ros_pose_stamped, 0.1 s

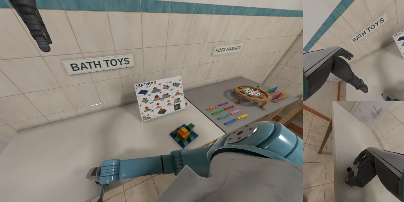R 386 45 15, 0 0 -100, 84 55 0, 15, tips 17 26 106, 18 68 108, 6 43 74. L 472 -32 598, 0 0 -100, -100 0 0, 96, tips 15 12 123, 21 -106 124, 4 -106 125. Base. Camera 111 -55 634, 61 -50 -62, -63 -77 0
right_pose: {position: {x: 0.3856, y: 0.0453, z: 0.0151}, orientation: {x: 0.475, y: 0.880, z: 0.000, w: 0.001}}
right_gripper: {position: 0.0146}
right_thumb: {thumb_x: 0.0172, thumb_y: 0.0258, thumb_z: 0.1063}
right_index: {index_x: 0.0176, index_y: 0.0676, index_z: 0.1081}
right_middle: {middle_x: 0.0061, middle_y: 0.0433, middle_z: 0.0740}
left_pose: {position: {x: 0.4724, y: -0.0319, z: 0.5982}, orientation: {x: 0.707, y: -0.707, z: 0.000, w: 0.001}}
left_gripper: {position: 0.0960}
left_thumb: {thumb_x: 0.0152, thumb_y: 0.0120, thumb_z: 0.1231}
left_index: {index_x: 0.0212, index_y: -0.1057, index_z: 0.1242}
left_middle: {middle_x: 0.0041, middle_y: -0.1062, middle_z: 0.1253}
base: {forward: 0.0000, left: 0.0000, turn_left: 0.000}

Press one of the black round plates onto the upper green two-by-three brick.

right_pose: {position: {x: 0.3856, y: 0.0454, z: 0.0001}, orientation: {x: 0.475, y: 0.880, z: 0.002, w: 0.003}}
right_gripper: {position: 0.0148}
right_thumb: {thumb_x: 0.0173, thumb_y: 0.0256, thumb_z: 0.1068}
right_index: {index_x: 0.0176, index_y: 0.0677, index_z: 0.1081}
right_middle: {middle_x: 0.0060, middle_y: 0.0433, middle_z: 0.0741}
left_pose: {position: {x: 0.4720, y: -0.0320, z: 0.5983}, orientation: {x: 0.707, y: -0.707, z: 0.000, w: 0.000}}
base: {forward: 0.0000, left: 0.0001, turn_left: 0.000}
